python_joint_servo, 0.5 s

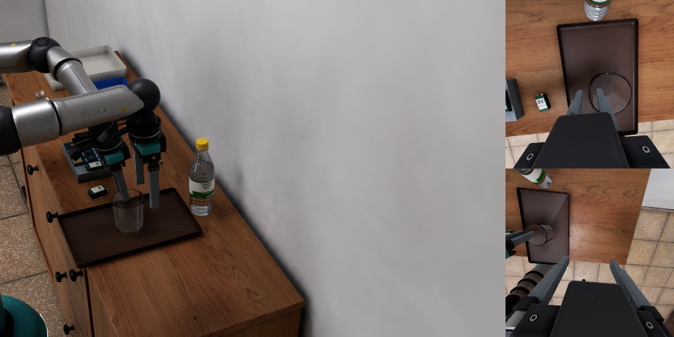R joints -27 123 26 85 120 -88 10, 389 -395 260, 0 0 -100, 0 -100 0, 80. L joints 95 -9 -102 75 88 -75 85, 402 -164 90, 17 -5 -98, 0 -100 5, 26. Torso joints 202. Camera 19 -1542 1160, 39 72 -57, 89 -45 5
right.servo_j([-0.472, 2.150, 0.457, 1.482, 2.086, -1.535, 0.168])
right.gripper.move(0.080)
left.servo_j([1.653, -0.155, -1.776, 1.314, 1.537, -1.315, 1.488])
left.gripper.move(0.026)
torso.move(0.202)

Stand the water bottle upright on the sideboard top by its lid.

right.servo_j([-0.489, 2.159, 0.488, 1.523, 2.082, -1.447, 0.198])
right.gripper.move(0.076)
left.servo_j([1.697, -0.132, -1.735, 1.354, 1.564, -1.358, 1.497])
